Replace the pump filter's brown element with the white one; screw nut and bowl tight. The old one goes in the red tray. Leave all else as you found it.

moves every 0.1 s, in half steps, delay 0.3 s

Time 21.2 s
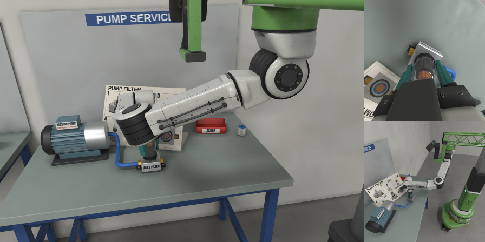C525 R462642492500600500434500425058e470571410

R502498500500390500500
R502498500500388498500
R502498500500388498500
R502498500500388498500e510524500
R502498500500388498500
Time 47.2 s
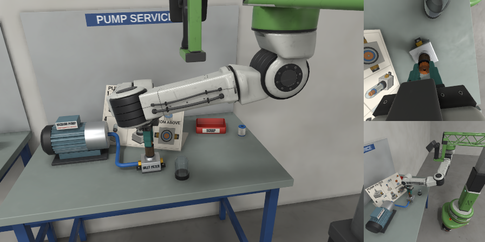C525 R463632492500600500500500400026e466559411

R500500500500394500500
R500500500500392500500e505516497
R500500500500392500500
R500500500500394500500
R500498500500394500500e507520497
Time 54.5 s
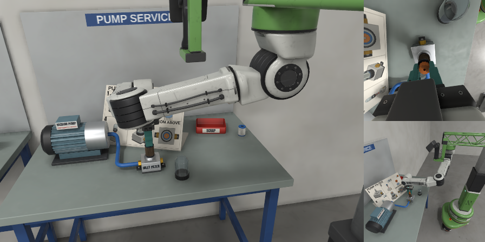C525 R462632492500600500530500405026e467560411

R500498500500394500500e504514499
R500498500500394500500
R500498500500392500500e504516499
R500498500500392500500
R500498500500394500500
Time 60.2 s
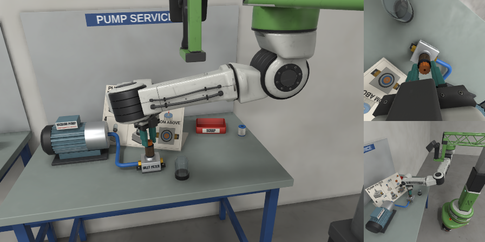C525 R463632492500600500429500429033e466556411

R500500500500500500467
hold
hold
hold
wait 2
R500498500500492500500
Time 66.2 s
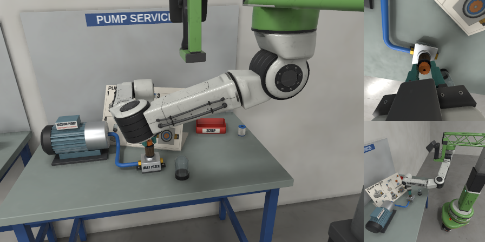C525 R463632492500600500588500547033e469567410

R500500500500608500500
R502500500500608500500e496484501
R500498500500606500500
R500498498500606500500
R500500500502608500500e496482499
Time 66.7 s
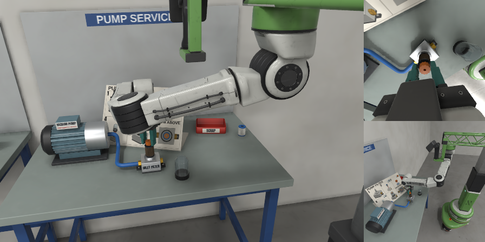C525 R462632492500600500587500451033e467563410

R500500500502608500500
R500498500500606500500
R500498500500606500500
R500498500500606500500e497486506
R500500498500600500500
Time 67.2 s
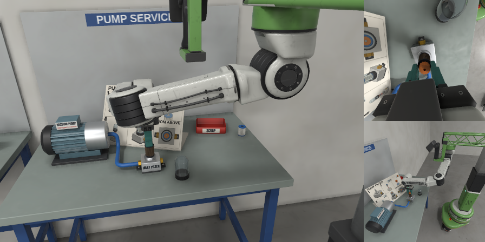C525 R462632492500600500505500400033e466558411

R502500498500562500500
R500500500500522500500
hold
R500498500
hold
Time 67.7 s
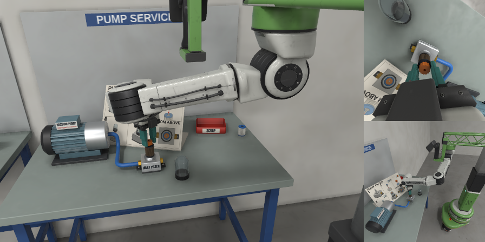C525 R463632492500600500428500431033e466556411

hold
hold
R500498498
hold
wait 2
R500500500500500500467
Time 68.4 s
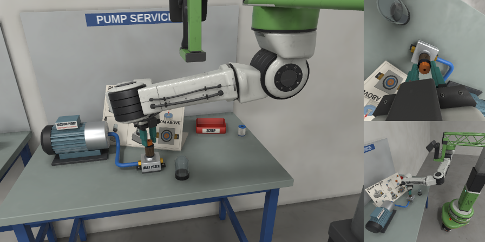C525 R463631492500600500427500432033e466556411

hold
hold
hold
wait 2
R500498500500476500500
R500498500500434500500e500502498
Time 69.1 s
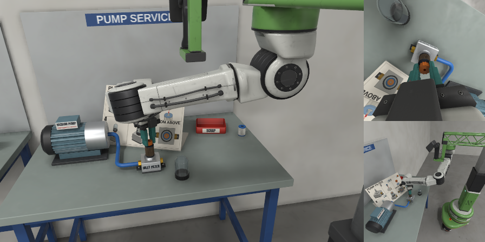C525 R463631492500600500427500432026e466556411

R500498500500404500500
R500498500500394500500
R500498500500394500500e502510498
R500498500500394500500
R500498500500392500500e502510498
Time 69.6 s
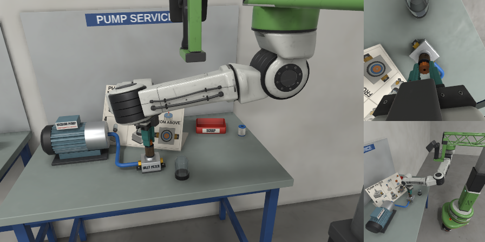C525 R463631492500600500470500405026e466557411

R500498500500392500500
R500498500500394500500
R500498500500394500500e503512496
R500498498500392500500
R500498498500392500500
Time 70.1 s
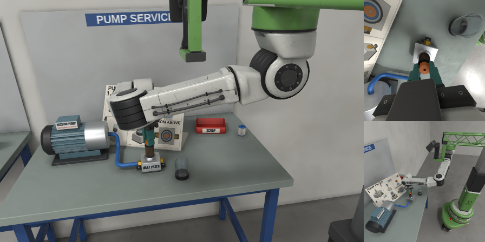C525 R463631492500600500564500424026e467560410

R500498498500394500500e504516499
R500498498500394500500
R500498498500392498500e506518501
R500498498500392498500
R500498498500394500500
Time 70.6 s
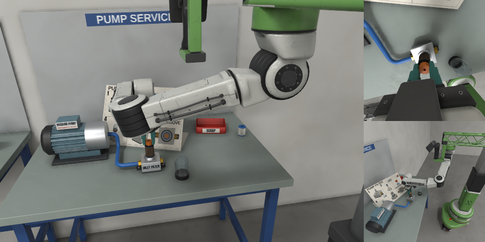C525 R463631492500600500599500513026e468565410

R500498498500394500500e506520499
R500498498500392498500
R500498498500392498500e508520499
R500498500500392500500
R502498500500394500500
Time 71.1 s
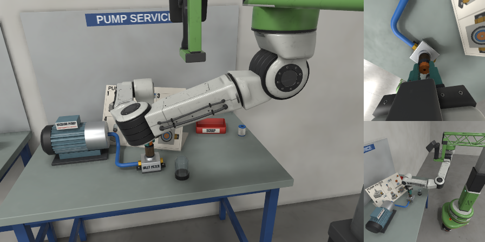C525 R462631492500600500542500591026e470570410

R502498500500394500500e510524500
R500496500500392500500
R500496500500392500500e512524502
R502498500500394500500
R502498500500418500500
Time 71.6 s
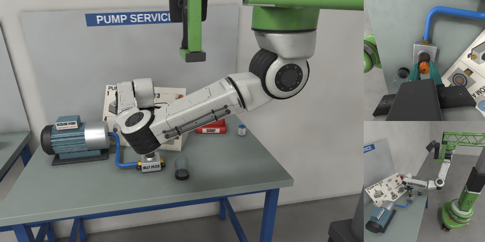C525 R462631492500600500446500584026e472577410

R500498500500460500500
hold
hold
hold
R500472500500508500500e488480498
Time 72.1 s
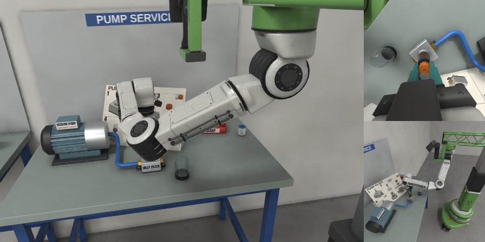C525 R462630492500600500405500531026e475583411

R497450495500520500500e483466495
R475466469500534500500e487472471
R453502443500544500500e497488449
R443534431500550500500e504500440
R442554433500552500500e507504444
R444564436500550500500e510508451
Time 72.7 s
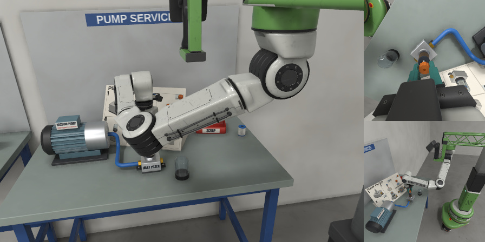C525 R460624489500600500411500545026e473578409

R446568438500550500500e513510458
R449572441500552500500e514512466
R454576446500552500500e512514476
R466574460500544502500e513516484
R480564476500534502500e511516498
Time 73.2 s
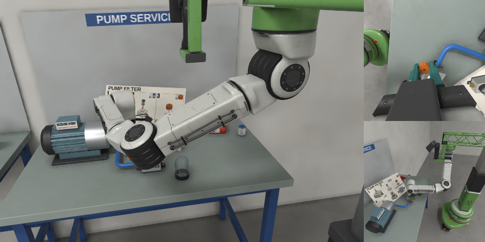C525 R445638471500600500441500581026e475579395

R490538488500520500500e506510501
hold
hold
hold
R500514500
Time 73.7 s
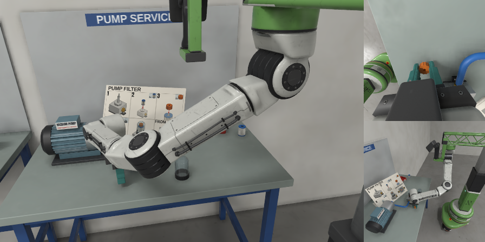C525 R437655462500600500473500596026e478583392

R502528500
R502524502
R500510500
hold
hold
